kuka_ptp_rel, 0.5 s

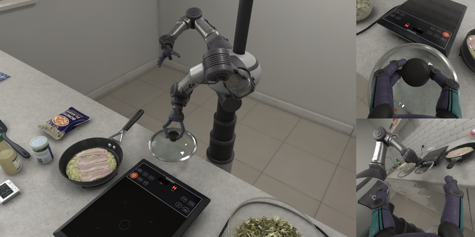R joints 142 67 29 126 24 -43 -1, 269 -92 221, 3 100 -7, 91 -5 -41, 83, tips 0 -50 96, 8 49 97, -8 49 97. L joints 146 33 18 133 77 82 61, 294 318 124, 23 74 -63, 95 -30 1, 28, tips 0 22 95, 8 -19 96, -8 -15 96. Torso joints 359. Camera 377 1081 797, -10 -78 -61, -99 12 1

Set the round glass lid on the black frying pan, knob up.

L: PTP_REL {A1 1.05, A2 0.26, A3 0.10, A4 -3.53, A5 -1.79, A6 -2.52, A7 -6.87}
L: GRIP(12.6)
L: SET_thumb({thumb_x 0.0, thumb_y 2.2, thumb_z 0.3})
L: SET_index({index_x 0.0, index_y -1.0, index_z 1.0})
L: SET_middle({middle_x 0.0, middle_y -2.0, middle_z 0.3})
